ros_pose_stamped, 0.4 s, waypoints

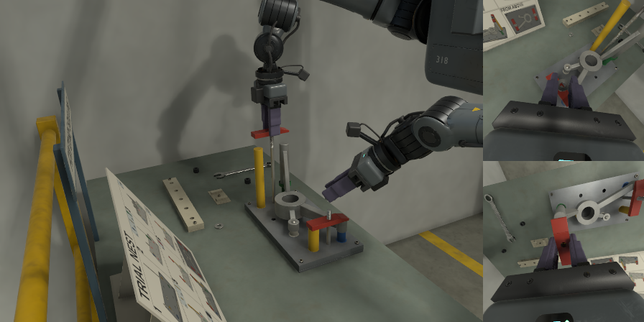R 492 -217 239, 0 0 -100, 0 100 0, 25. L 465 20 161, 53 -52 -67, -70 -71 0, 23. Camera 919 677 587, -32 -86 -40, -92 38 -6
right_pose: {position: {x: 0.4921, y: -0.2170, z: 0.2393}, orientation: {x: -0.001, y: 1.000, z: 0.002, w: 0.001}}
right_gripper: {position: 0.0255}
left_pose: {position: {x: 0.4655, y: 0.0204, z: 0.1612}, orientation: {x: 0.844, y: -0.347, z: 0.379, w: 0.155}}
left_gripper: {position: 0.0233}

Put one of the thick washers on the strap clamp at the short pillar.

right_pose: {position: {x: 0.4927, y: -0.2169, z: 0.2344}, orientation: {x: -0.001, y: 1.000, z: 0.002, w: 0.003}}
right_gripper: {position: 0.0003}
left_pose: {position: {x: 0.4658, y: 0.0206, z: 0.1613}, orientation: {x: 0.844, y: -0.347, z: 0.379, w: 0.155}}
left_gripper: {position: 0.0000}
